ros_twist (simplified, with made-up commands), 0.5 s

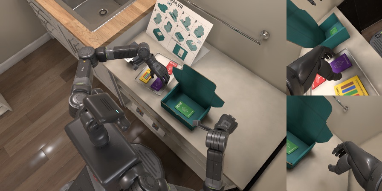R 500 -226 954, 17 4 -98, 96 22 18, 40, tips 15 19 124, 21 75 126, 3 74 125, -13 75 121, -28 77 109. L 489 219 825, -1 -1 -100, -23 97 0, 70, tips 15 -5 124, 21 -89 126, 4 -90 125, -13 -90 122, -27 -91 109. Base. Camera 65 -318 1979, 22 40 -89, 78 -63 -9

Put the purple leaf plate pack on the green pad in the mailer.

right_twist: {linear: {x: 0.000, y: 0.000, z: 0.000}, angular: {x: 0.00, y: 0.00, z: 0.00}}
right_gripper: {position: 0.041}
right_thumb: {thumb_x: 0.000, thumb_y: 0.000, thumb_z: 0.000}
right_index: {index_x: 0.000, index_y: 0.000, index_z: 0.000}
right_middle: {middle_x: 0.000, middle_y: 0.000, middle_z: 0.000}
right_ring: {ring_x: 0.000, ring_y: 0.000, ring_z: 0.000}
right_little: {little_x: 0.000, little_y: 0.000, little_z: 0.000}
left_twist: {linear: {x: 0.000, y: 0.000, z: -0.044}, angular: {x: 0.00, y: 0.00, z: 0.00}}
left_gripper: {position: 0.070}
left_thumb: {thumb_x: 0.000, thumb_y: 0.000, thumb_z: 0.000}
left_index: {index_x: 0.000, index_y: 0.000, index_z: 0.000}
left_middle: {middle_x: 0.000, middle_y: 0.000, middle_z: 0.000}
left_ring: {ring_x: 0.000, ring_y: 0.000, ring_z: 0.000}
left_little: {little_x: 0.000, little_y: 0.000, little_z: 0.000}
cmd_vel: {linear: {x: 0.000, y: 0.000}, angular: {z: 0.000}}
